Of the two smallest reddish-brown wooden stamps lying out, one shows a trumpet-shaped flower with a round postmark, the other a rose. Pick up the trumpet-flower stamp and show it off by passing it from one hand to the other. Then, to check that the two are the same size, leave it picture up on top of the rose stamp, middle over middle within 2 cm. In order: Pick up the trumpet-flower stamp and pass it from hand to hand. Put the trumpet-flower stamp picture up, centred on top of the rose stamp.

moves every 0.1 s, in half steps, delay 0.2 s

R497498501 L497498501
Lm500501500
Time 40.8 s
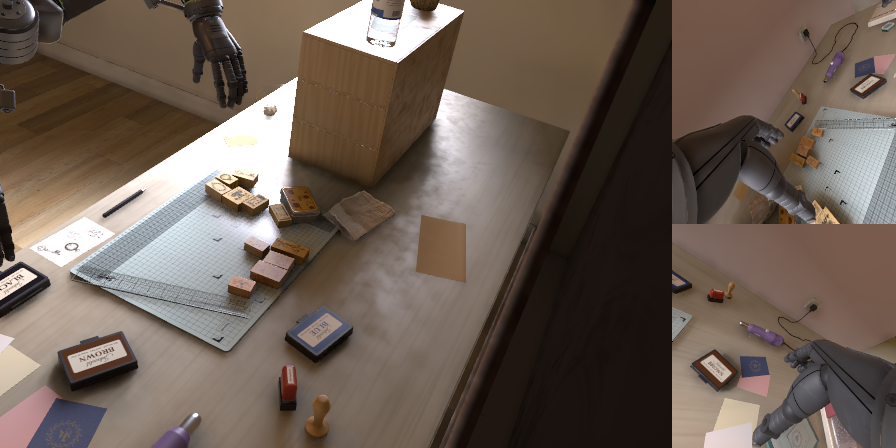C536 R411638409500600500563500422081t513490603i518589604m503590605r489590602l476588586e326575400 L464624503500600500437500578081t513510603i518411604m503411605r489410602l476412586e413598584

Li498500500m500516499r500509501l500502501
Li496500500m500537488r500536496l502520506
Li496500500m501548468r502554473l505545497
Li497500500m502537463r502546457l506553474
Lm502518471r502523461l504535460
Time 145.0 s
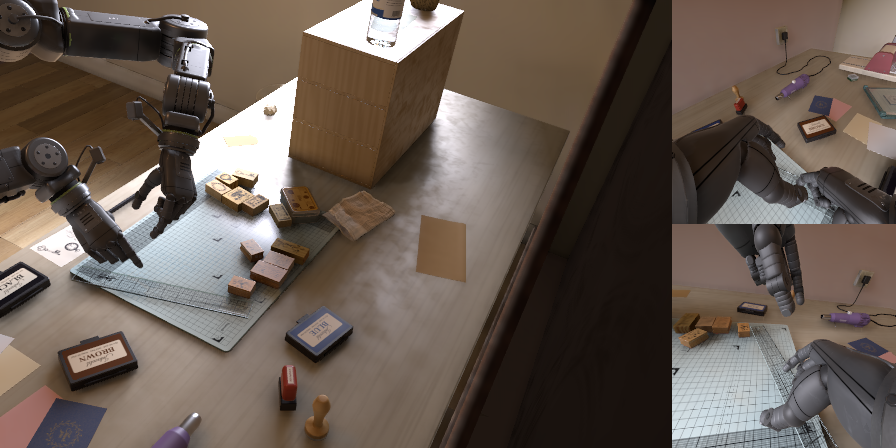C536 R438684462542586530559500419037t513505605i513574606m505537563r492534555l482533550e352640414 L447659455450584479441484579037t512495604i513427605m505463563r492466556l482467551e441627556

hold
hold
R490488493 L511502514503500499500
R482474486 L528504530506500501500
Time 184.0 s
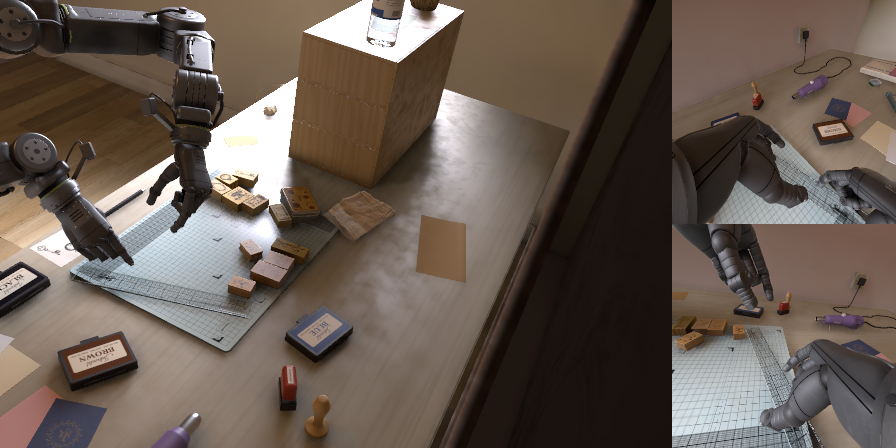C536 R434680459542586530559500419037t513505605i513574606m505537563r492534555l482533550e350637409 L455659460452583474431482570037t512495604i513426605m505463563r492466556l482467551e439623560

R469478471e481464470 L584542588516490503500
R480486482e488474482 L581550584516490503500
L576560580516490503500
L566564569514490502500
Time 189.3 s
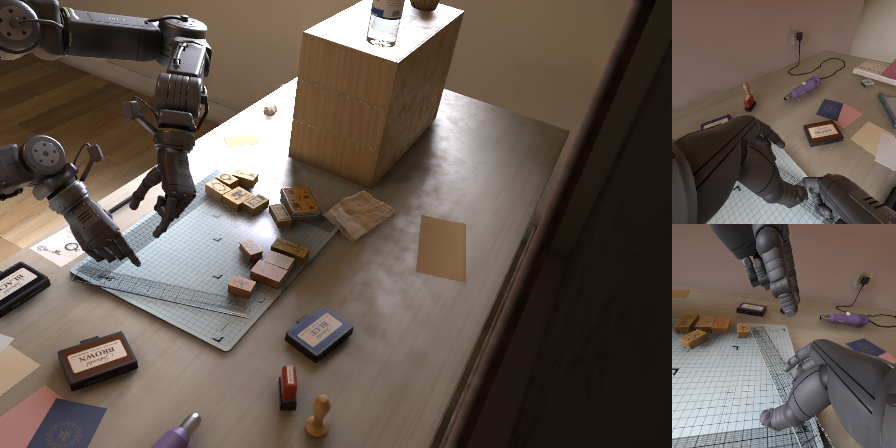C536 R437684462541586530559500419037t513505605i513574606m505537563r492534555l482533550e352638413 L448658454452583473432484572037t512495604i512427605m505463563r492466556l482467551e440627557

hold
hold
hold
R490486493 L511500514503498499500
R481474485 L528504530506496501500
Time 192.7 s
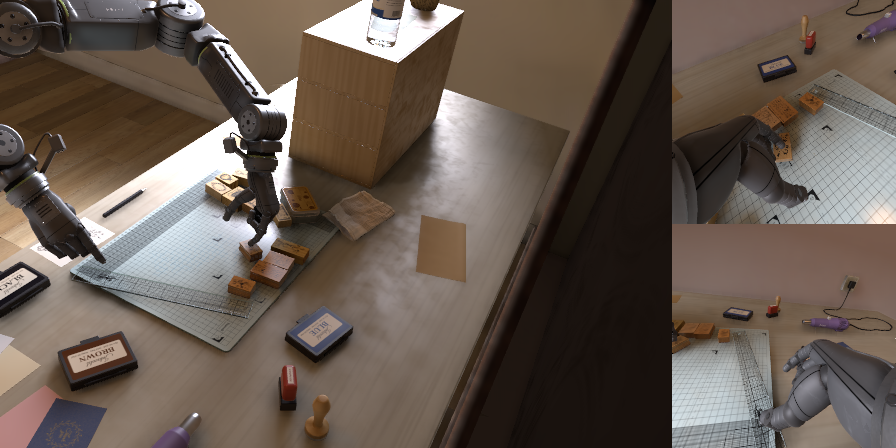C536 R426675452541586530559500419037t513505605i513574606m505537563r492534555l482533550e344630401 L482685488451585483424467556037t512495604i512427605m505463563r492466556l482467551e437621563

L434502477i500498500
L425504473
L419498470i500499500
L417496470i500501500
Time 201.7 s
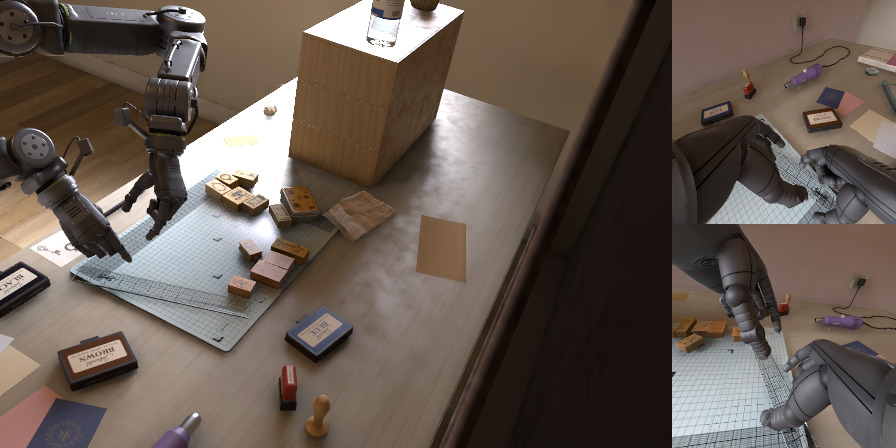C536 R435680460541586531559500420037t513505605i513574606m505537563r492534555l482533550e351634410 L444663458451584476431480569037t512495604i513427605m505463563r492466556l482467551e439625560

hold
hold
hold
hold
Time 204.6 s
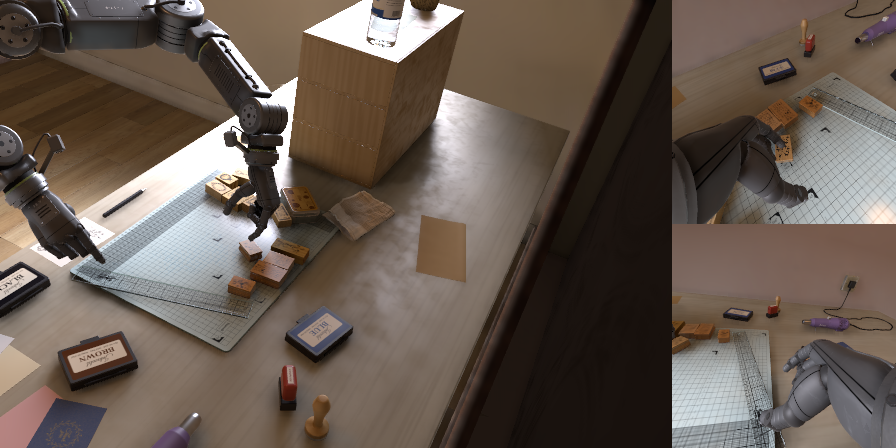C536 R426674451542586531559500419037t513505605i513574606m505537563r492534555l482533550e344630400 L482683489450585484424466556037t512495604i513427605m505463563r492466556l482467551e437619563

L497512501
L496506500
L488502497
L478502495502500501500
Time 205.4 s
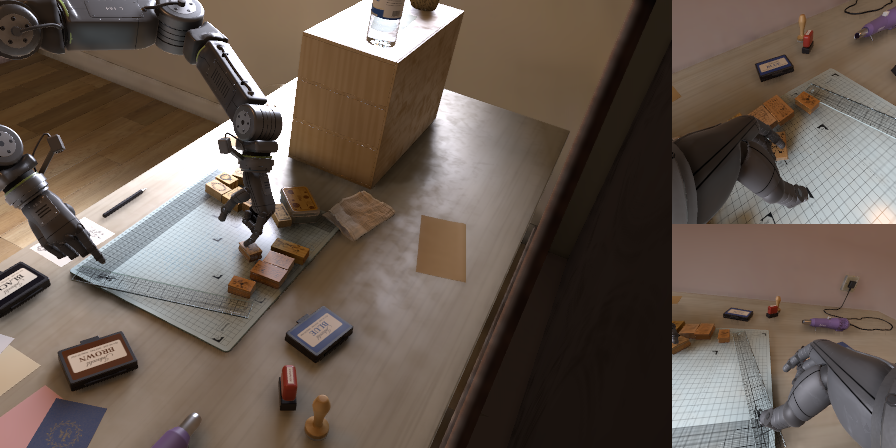C536 R426674451542586531559500419037t513505605i513574606m505537563r492534555l482533550e344630400 L479685487451586484424467555037t512495604i513427605m505463563r492466556l482467551e437620563

L421500471i500499500
L417498470i501500500
L417498470
L417498470i500501500
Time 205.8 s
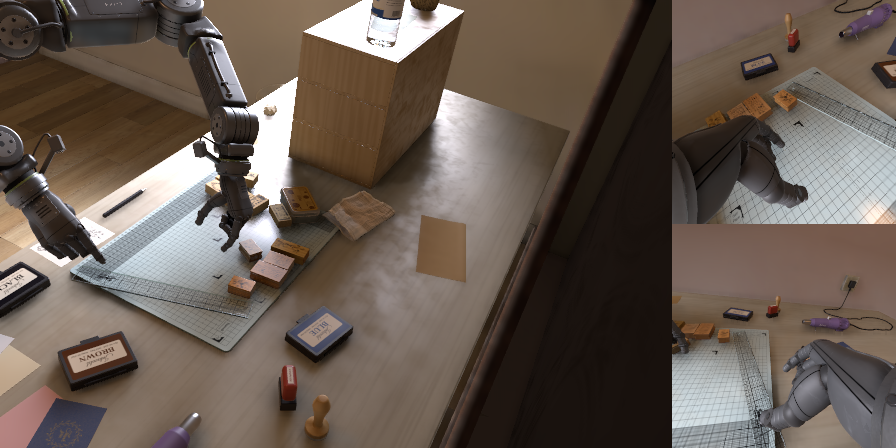C536 R426674451542586531559500419037t513505605i513574606m505537563r492534555l482533550e344630400 L468686483450586485424466555038t512495604i512425606m505463563r492466556l482467551e437616564

L417498470
L417498470
L417498470
L417498470
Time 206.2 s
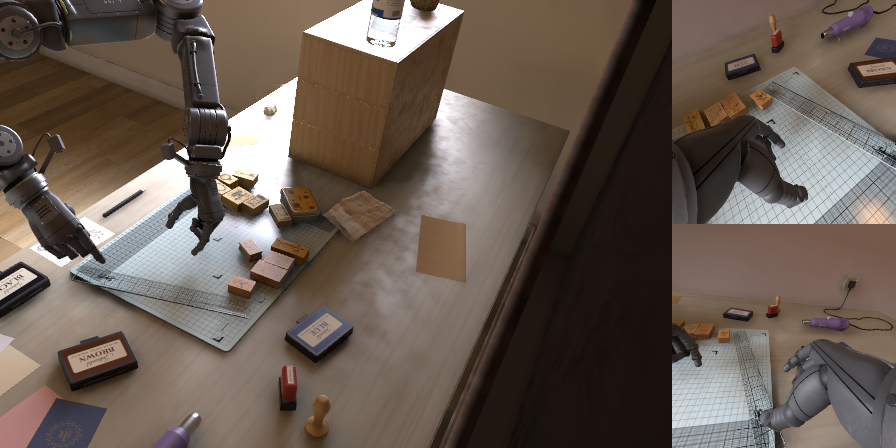C536 R426674451542586531559500419037t513505605i513574606m505537563r492534555l482533550e344630400 L456686478450585485424466555037t512495604i513426606m505463563r492466556l482467551e436614565

L417498470
L419498470
L425498471
L436498476
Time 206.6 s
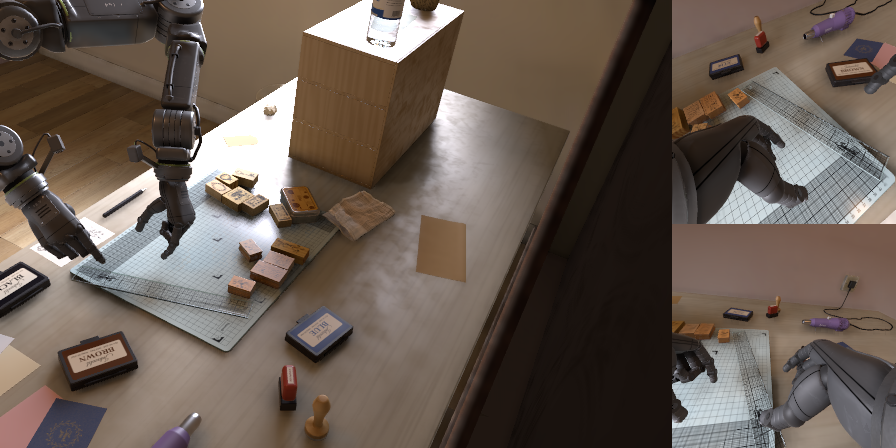C536 R426674451542586531559500419037t513505605i513574606m505537563r492534555l482533550e344630400 L443686473450585485424466555037t512495604i512426606m505463563r492466556l482467551e437617564

L451498482
L464496486
L478478490
R499500502 L493456490
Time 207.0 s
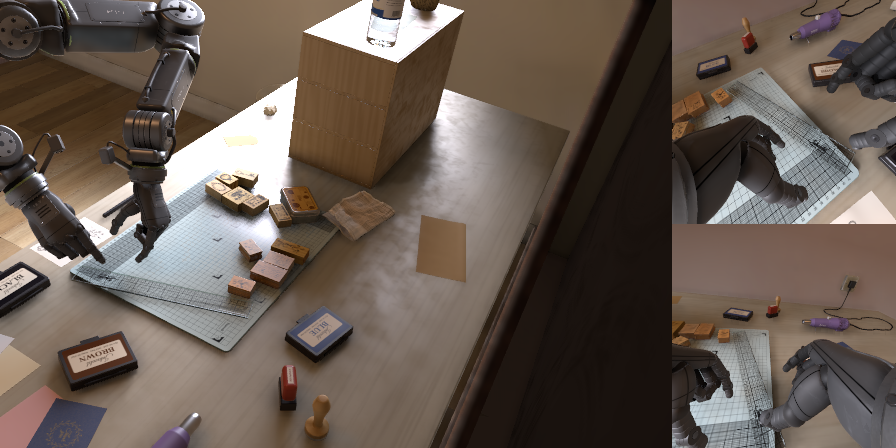C536 R426674451542586531559500419037t513505605i513574606m505537563r492534555l482533550e344630400 L434686469450585485424466555037t512495604i512426606m505463563r492466556l482467551e437622563

R509502510e516490514 L513426482492506499500
R521506522e528490526 L530406467483512494500
R538516539e543500546 L547398453476516494500
R550528551e545526557 L558402443472518494500
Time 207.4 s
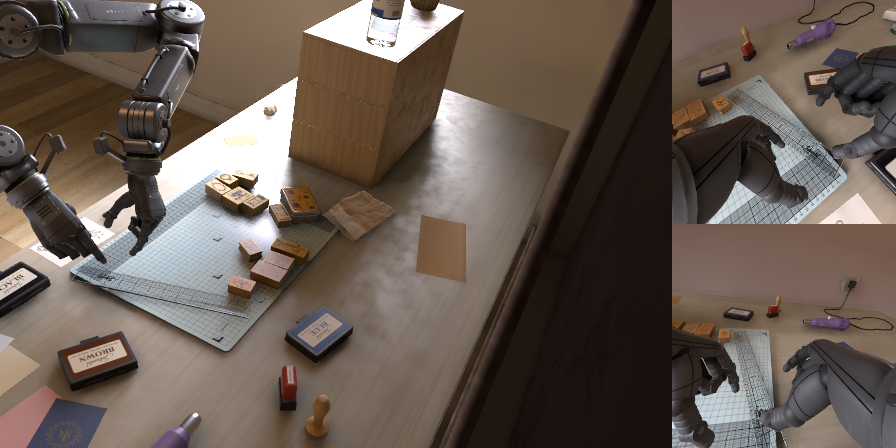C536 R427675452542586531559500419037t513505605i513574606m505537563r492534555l482533550e344630401 L434679467450585484425467557037t512495604i512426606m505463563r492466556l482467551e437622563

R550538551e542540563 L561412442472518494500
R542542543e529554557 L555424446474516495500
R528540530e516550542 L541440457480512496500
R516534518e508546532 L527454468486508496500
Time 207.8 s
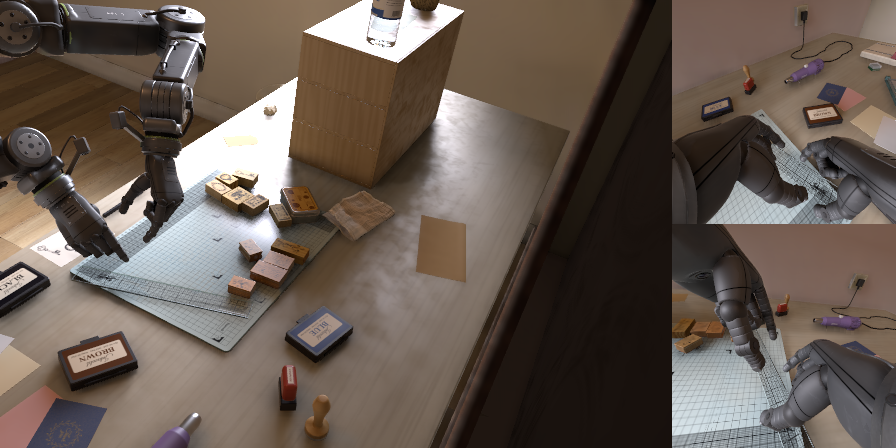C536 R434679459541586531559500420037t513505605i513574606m505537563r492534555l482533550e350632408 L443665459451584477430478568037t512495604i512426606m505463563r492466556l482467551e438624561

Re503530519 L515470481
R500510504 L507482490495502498500
hold
hold
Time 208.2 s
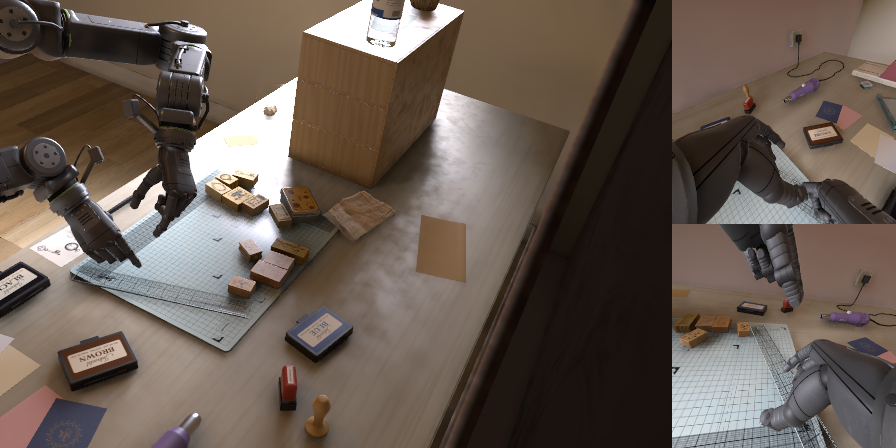C536 R437684462541586531559500419037t513505605i513574606m505537563r492534555l482533550e352639414 L448658454452583473433484572037t512495604i512426606m505463563r492466556l482467551e440630556

L497498501
L497500501500500500500
R496498498 L498500504
R492488494 L511502514504498502500
R482474487 L526504529506496501500
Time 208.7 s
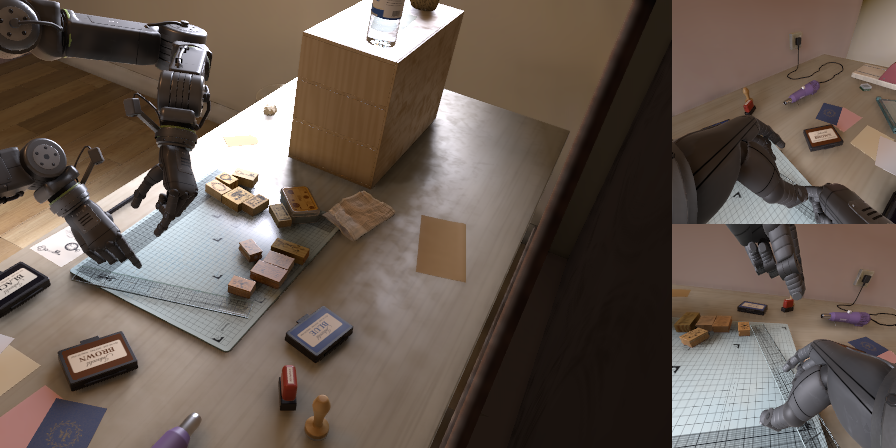C536 R437685462542586531559500419037t513505605i513574606m505537563r492534555l482533550e352640414 L448657453452583472433485572037t512495604i512426606m505463563r492466556l482467551e440630556

R467462472 L549510552510494502500
R454456460 L567516571512492503500
R448458455 L577522583514490504500
R450464456e466468450 L584528588514490502500
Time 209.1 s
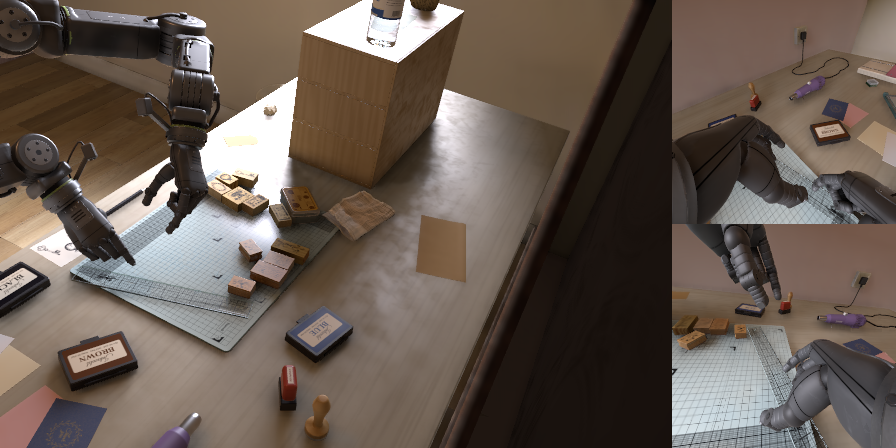C536 R434681460542586531559500419037t513505605i513574606m505537563r492534555l482533550e351638411 L453659458452584474431482571037t512495604i512426606m505463563r492466556l482467551e439626558

R460470462e474464460 L584534588514490502500
R468478473e483462470 L584540588516490503500
R481486485 L581550584516490503500
L576558580516490503500
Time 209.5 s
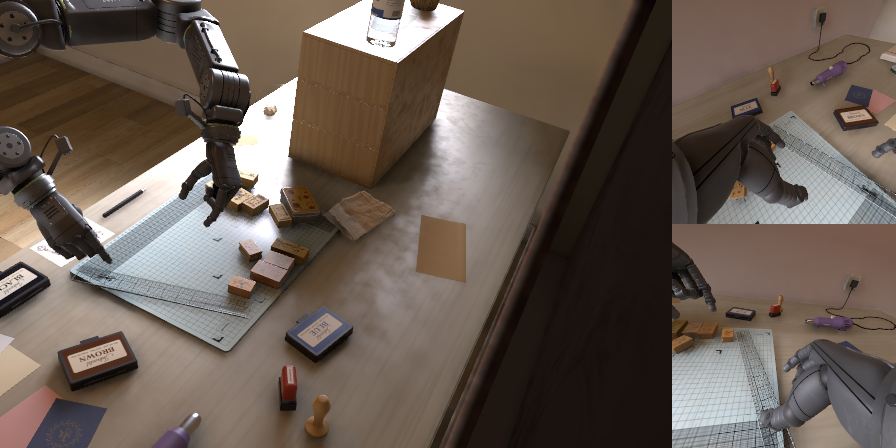C536 R427676453542585531559500419037t513505605i513574606m505537563r492534555l482533550e345634403 L466663472451584478428476565037t512495604i512426606m505463563r492466556l482467551e437615564

L563564570516490503500
L552564556514490502500
L535558540513494501500
L521546527
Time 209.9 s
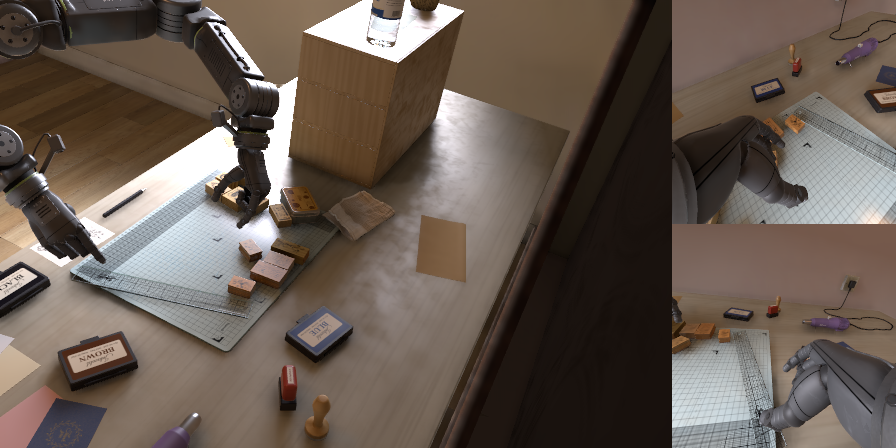C536 R426675452542586531559500419037t513505605i513574606m505537563r492534555l482533550e344631400 L478672484450585482426469559037t512495604i512426606m505463563r492466556l482467551e437614564

L509528515504498500500
hold
hold
hold
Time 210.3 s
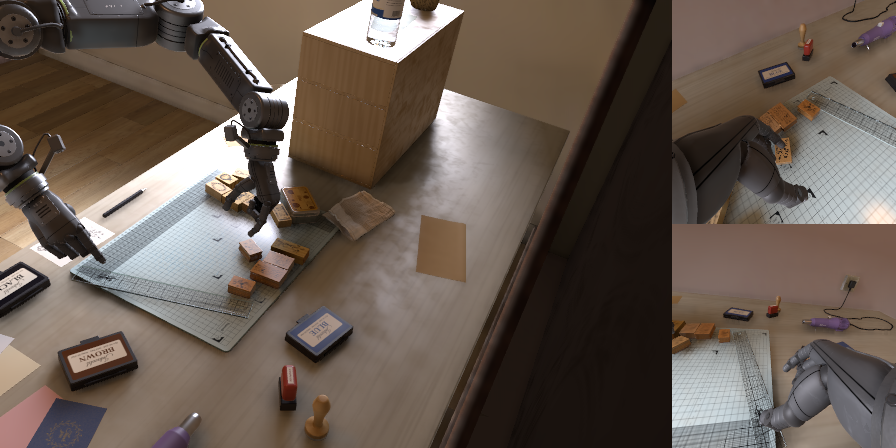C536 R426675452542586531559500419037t513505605i513574606m505537563r492534555l482533550e344630400 L482680488449585484425466556037t512495604i512426606m505463563r492466556l482467551e437618563

hold
L497506501
L498516499501498498500
L498524499
L497526501
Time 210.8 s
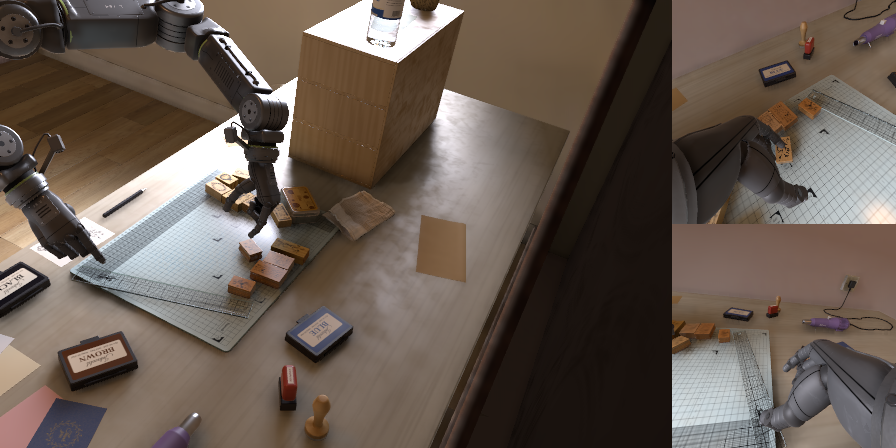C536 R426675452542586531559500419037t513505605i513574606m505537563r492534555l482533550e344630400 L482681488450585484425466556037t512495604i512426606m505463563r492466556l482467551e437619563

L497524501
L497518501
L497512501
L496504500
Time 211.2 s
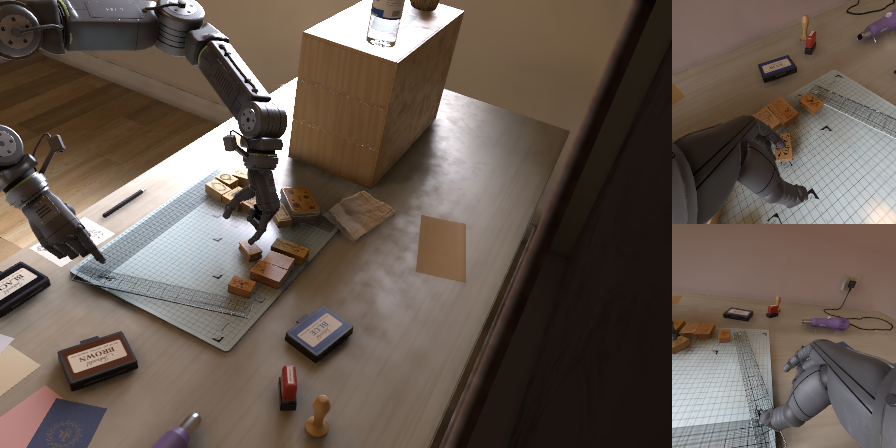C536 R426675452542586531559500419037t513505605i513574606m505537563r492534555l482533550e344630400 L482685488450585484424466555037t512495604i512426606m505463563r492466556l482467551e437621563

L487504499
L478504495
R498498499 L464504488
L449502482
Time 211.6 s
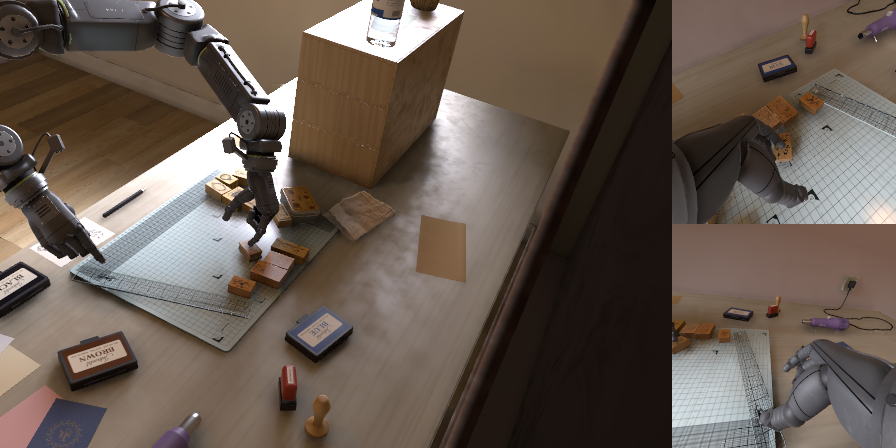C536 R426675452542586531559500419037t513505605i513574606m505537563r492534555l482533550e344630400 L482685488451586484424466555037t512495604i513427606m505463563r492466556l482467551e437621563

L434502477i500499499
L425504473
L419500470
L417498470
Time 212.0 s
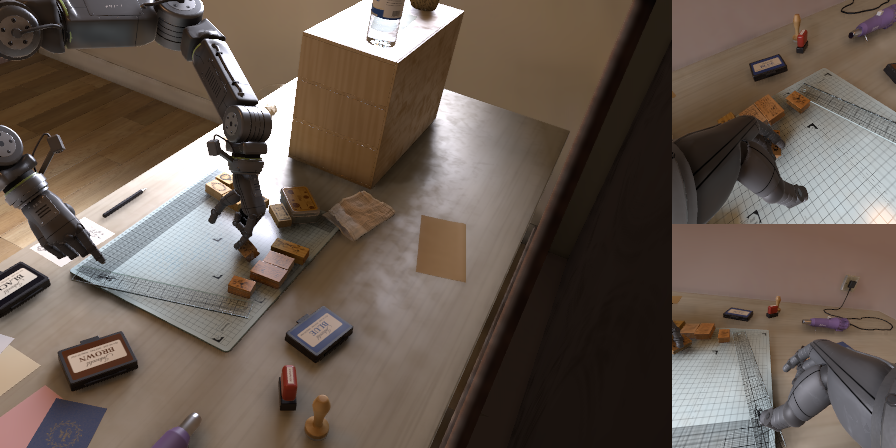C536 R426675451542586531559500419037t513505605i513574606m505537563r492534555l482533550e344630400 L474686485451586484424466555037t512495604i513427605m505463563r492466556l482467551e437618564

L417496470i500500501
L417496470
L417498470
L417498470
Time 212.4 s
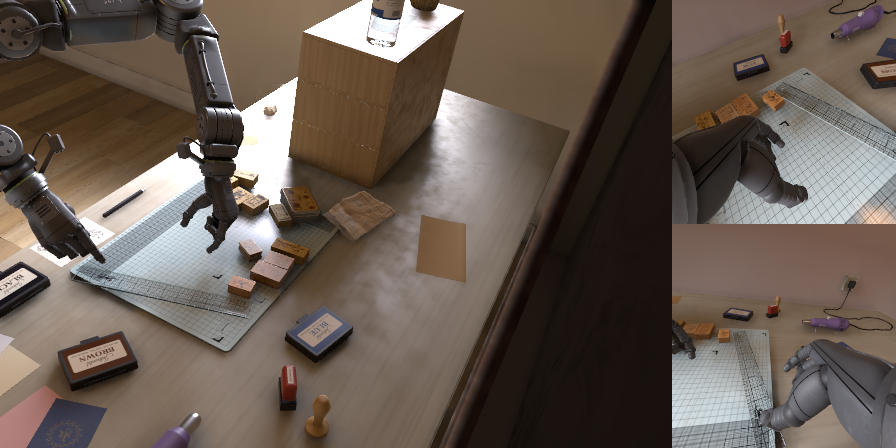C536 R426674452542586531559500419037t513505605i513574606m505537563r492534555l482533550e344630400 L462686480451586484424466555037t512495604i512426605m505463563r492466556l482467551e436614564

L417498470
L417498470
L418498468
L420498469
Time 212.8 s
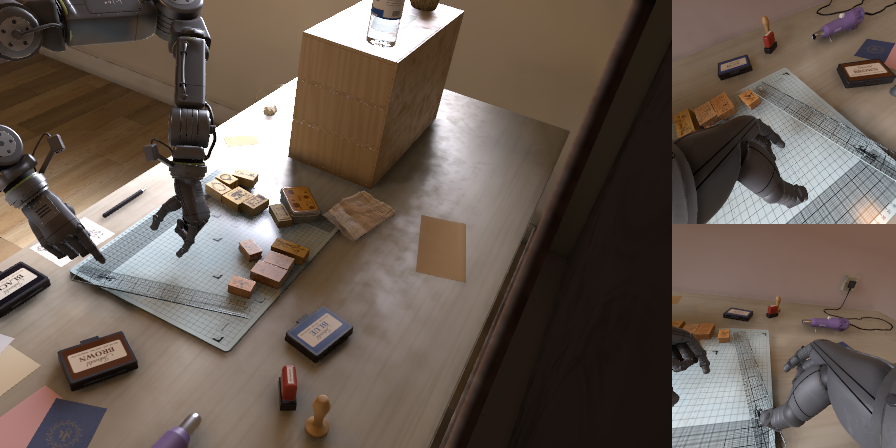C536 R426674452542586531559500419037t513505605i513574606m505537563r492534555l482533550e344630400 L450686475451586484424466555037t512495604i512426606m505463563r492466556l482467551e436615564

L427498472
L436498476
L451498482
L464494486
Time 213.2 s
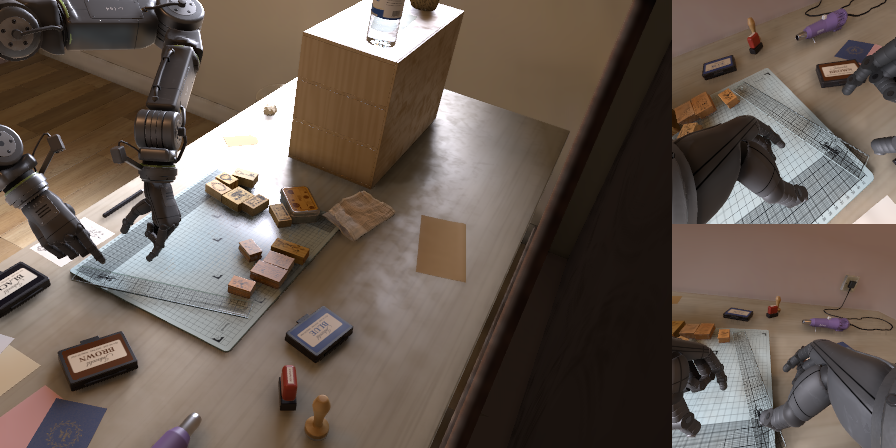C536 R426674452542586531559500419037t513505605i513574606m505537563r492534555l482533550e344630400 L438686470451586484424466555037t512495604i512426606m505463563r492466556l482467551e437620564

L480478491
R499500502 L493456490498502499500
R509502510e516490514 L511428481492506499500
R521506522e528490526 L529406469482512496500
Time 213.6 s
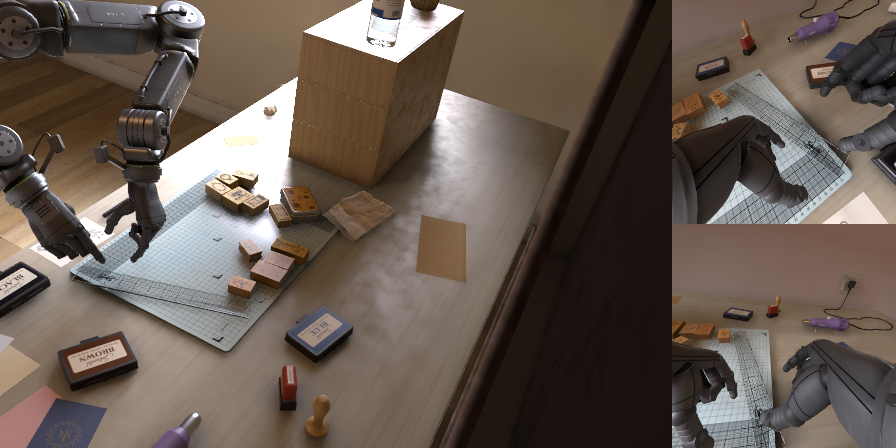C536 R426674452542586531559500419037t513505605i513574606m505537563r492534555l482533550e344630400 L433685468451585484424466555037t512495604i512426606m505463563r492466556l482467551e437624563

R538516537e540500542 L549400454476516496500
R549528548500502500500e546524558 L560402444472518494500
R549538548e539540559 L561412442472518494500
R540542542e529552557 L554424447476516494500
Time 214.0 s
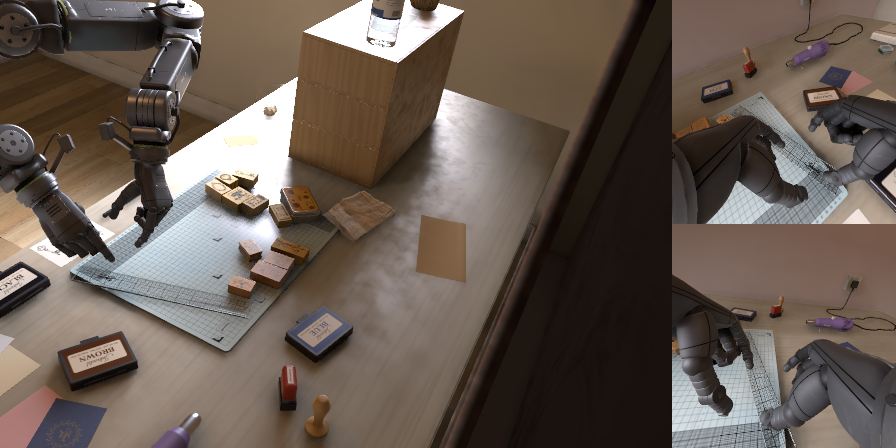C536 R430676455542586531559500419037t513505605i513574606m505537563r492534555l482533550e347629403 L438671463451585480427472562037t512495604i512426606m505463563r492466556l482467551e438621562

R528540530e517552545 L542440460480512496500
R516534518e508546532 L528454471485510495500
R507522510e503532519 L514470482
L507484490
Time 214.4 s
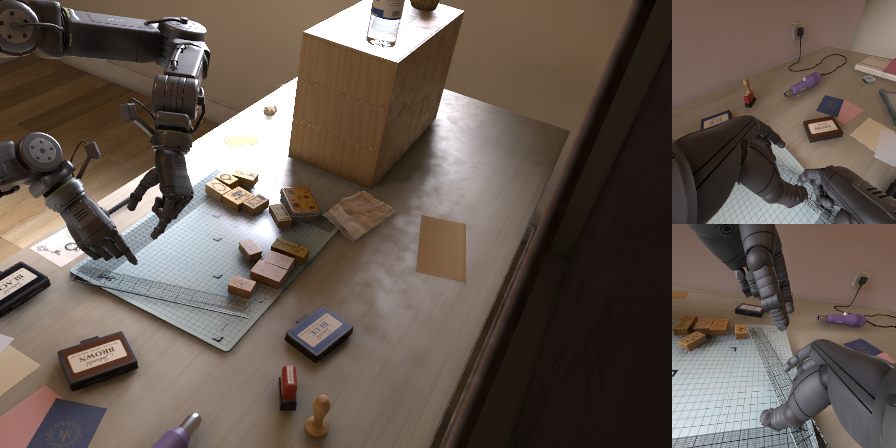C536 R436683461541586530559500419037t513505605i513574606m505537563r492534555l482533550e352636412 L447660455452583474432483571037t512495604i512426606m505463563r492466556l482467551e439629558

hold
hold
hold
L497498501
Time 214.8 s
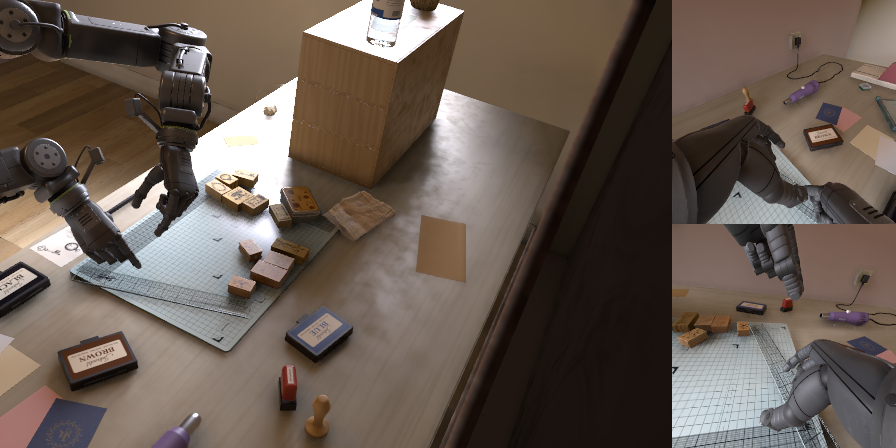C536 R437685462542586530559500419037t513505605i513574606m505537563r492534555l482533550e352640414 L449657453452583472433485573037t512495604i512426606m505463563r492466556l482467551e440631556

R496496498 L498498504
R490486493 L511500516502498501500
R483474488 L526504529505496502500
R471464481 L547512552510494502500
R466460474 L565518571514492504500
R467464472 L577524583514490502500
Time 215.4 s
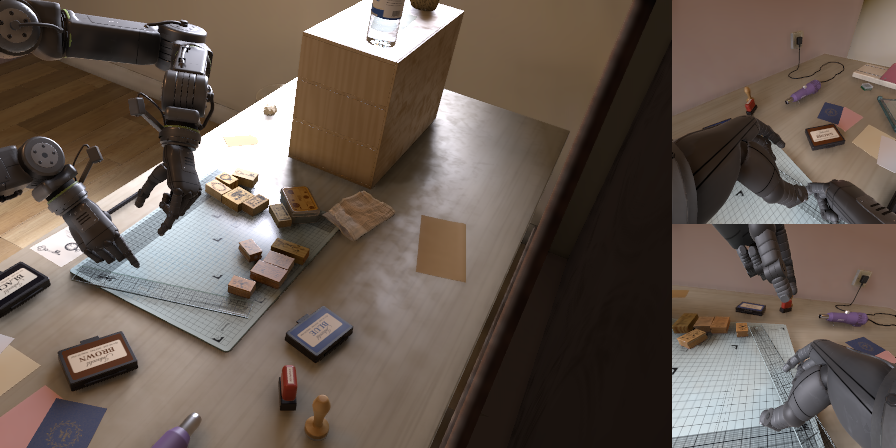C536 R436683461542586530559500419037t513505605i513574606m505537563r492534555l482533550e351639413 L450658455452583472432485572037t512495604i512426606m505463563r492466556l482467551e440629557

R473472477 L582528587516490503500
R482480486 L583534589516490503500
L583540589516488503500
L580548586516488503500
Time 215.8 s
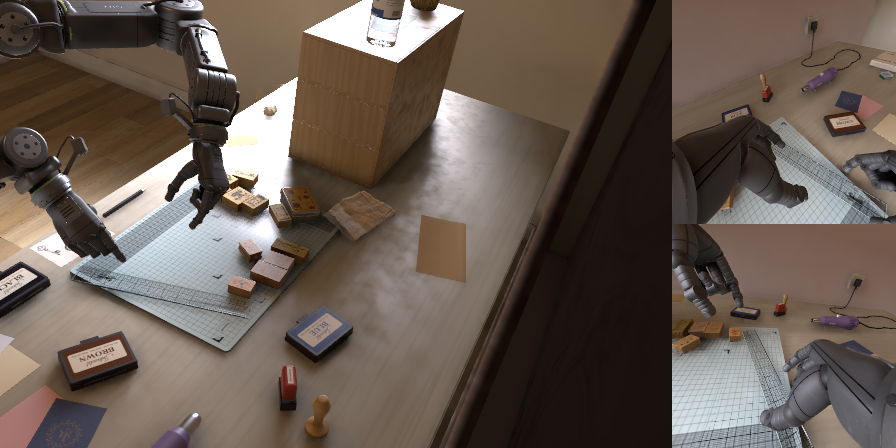C536 R432678458542586530559500419037t513505605i513574606m505537563r492534555l482533550e348636407 L461661467451584476430478568037t512495604i512426606m505463563r492466556l482467551e437618563

L575558582516488503500
L563564570516490503500
L550564555514492502500
L533556539511494500500
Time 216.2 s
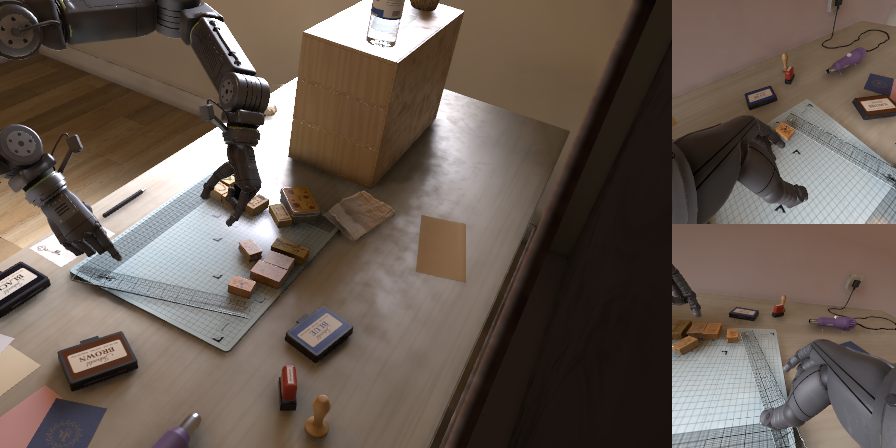C536 R431677457542586530559500419037t513505605i513574606m505537563r492534555l482533550e348636406 L474669480450584480426471561037t512495604i512426606m505463563r492466556l482467551e436612564

L519544526509496500500
L509528515
L501514507503498499500
hold
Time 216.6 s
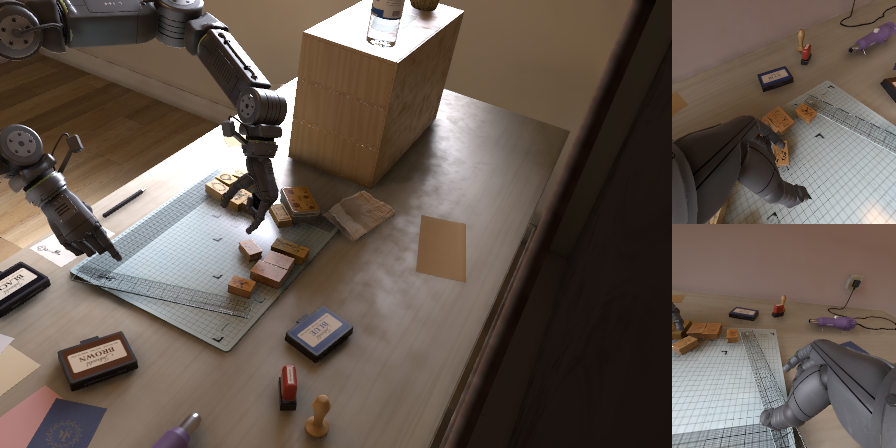C536 R431677457542586530559500419037t513505605i513574606m505537563r492534555l482533550e348636406 L481678488450585484425466556037t512495604i512426606m505463563r492466556l482467551e437617564

hold
L497498501
hold
L497498501
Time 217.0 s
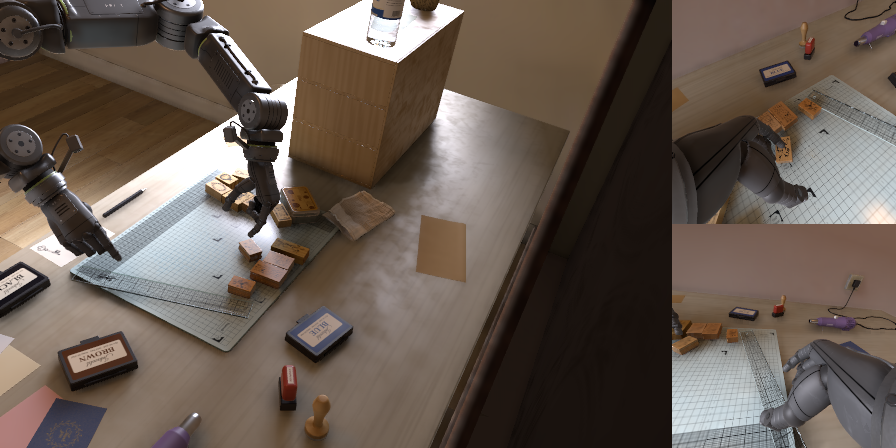C536 R431677457542586530559500419037t513505605i513574606m505537563r492534555l482533550e348636406 L482680489450585484424466555037t512495604i512426606m505463563r492466556l482467551e437618564

L498506499
L498514499
L498522499
L498526499
L497524501
L497518501
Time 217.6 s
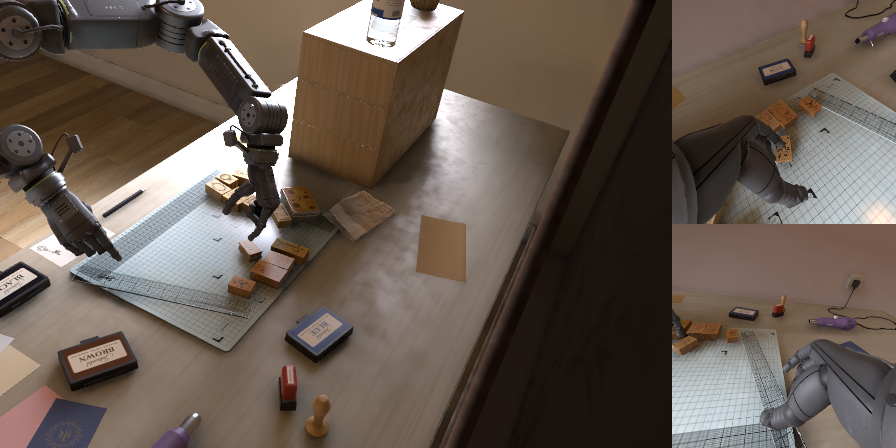C536 R431677457542586530559500419037t513505605i513574606m505537563r492534555l482533550e348636406 L482682488450585484424466555037t512495604i512426606m505463563r492466556l482467551e437619563

L497512501
L496504500
L488502497
L478502495
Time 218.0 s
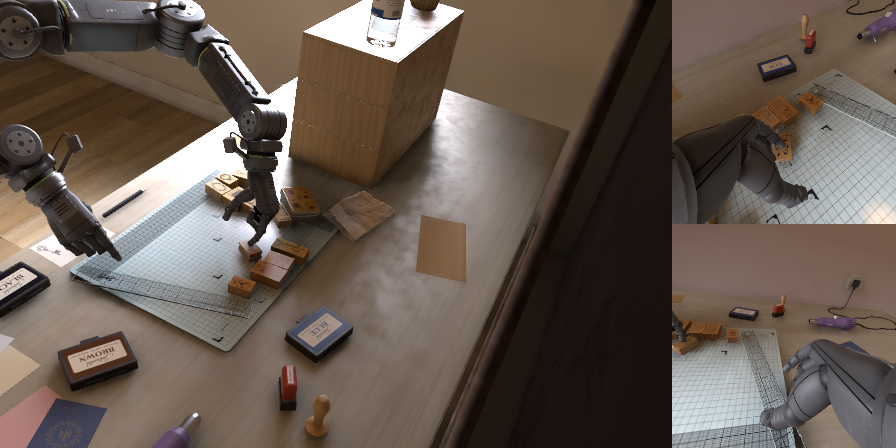C536 R431677457542586530559500419037t513505605i513574606m505537563r492534555l482533550e348636406 L482685488450585484424466555037t512495604i513427606m505463563r492466556l482467551e437621563

L465502491
L452502485i500499499
L438502481
L429502477
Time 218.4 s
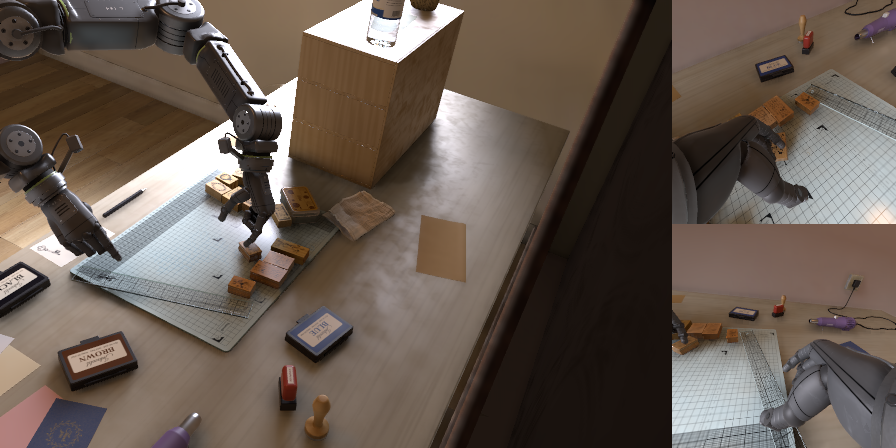C536 R431677457542586530559500419037t513505605i513574606m505537563r492534555l482533550e348636406 L479685487451585484424467555037t512495604i513427606m505463563r492466556l482467551e437620563

L426498476
L424498475
L424496475i500500501
L424498475
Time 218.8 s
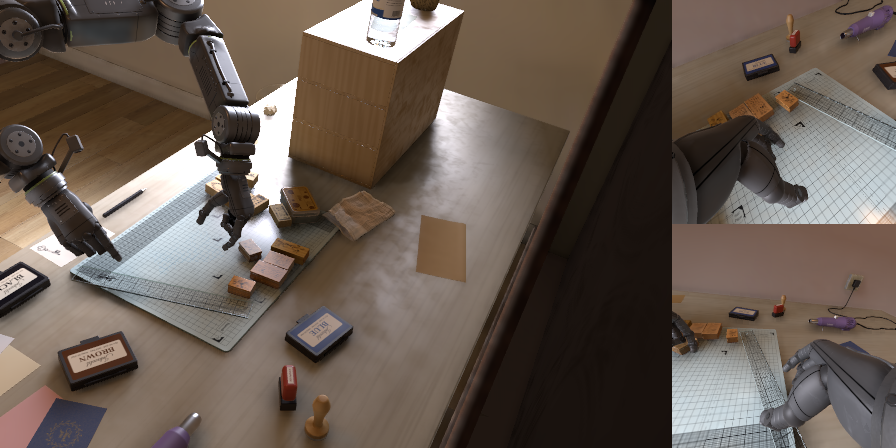C536 R431677457542586530559500419037t513505605i513574606m505537563r492534555l482533550e348636406 L469686484450585484424466555037t512495604i513426605m505463563r492466556l482467551e437615564

L424498475
L422498474
L422498474
L423498472
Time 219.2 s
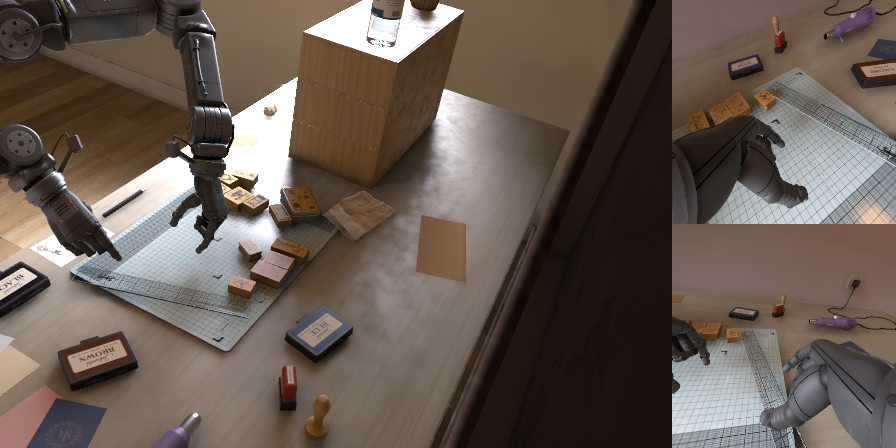C536 R431677457542586530559500419037t513505605i513574606m505537563r492534555l482533550e348636406 L458686479450585484424466555038t512495604i512426606m505463563r492466556l482467551e436612564

L423498472
L425498473
L432498476
L441498480
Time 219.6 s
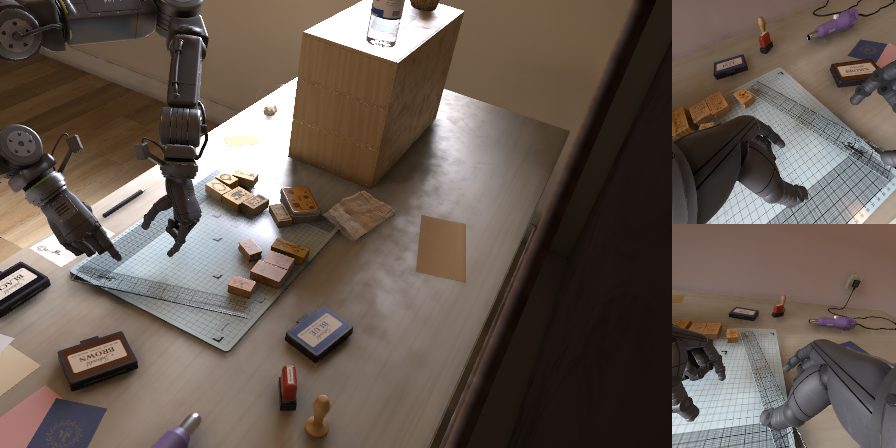C536 R431677457542586530559500419037t513505605i513574606m505537563r492534555l482533550e348636406 L446686475450585484424466555038t512495604i513426606m505463563r492466556l482467551e436613564

L454498486
L467494490
L481478494
L494458493498502499500
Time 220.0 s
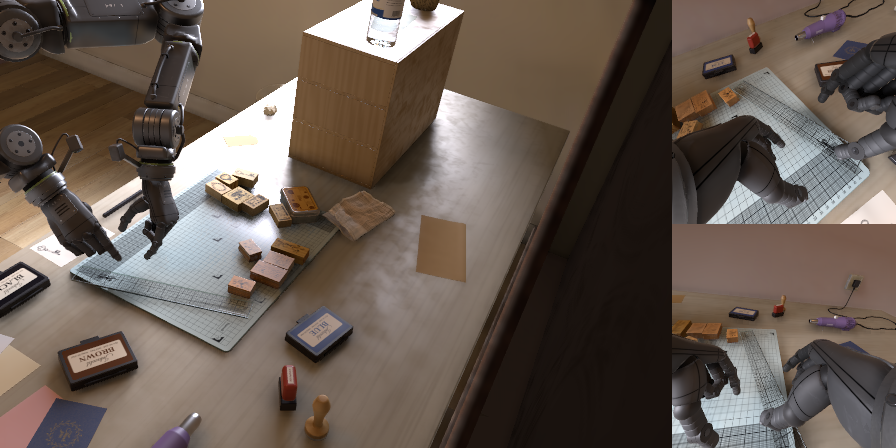C536 R431677457542586530559500419037t513505605i513574606m505537563r492534555l482533550e348636406 L437686472450585484424466555038t512495604i513426606m505463563r492466556l482467551e437617564

L509434489490508498500
L523416482480514496500
L540410474472520494500
L550410467467522492500
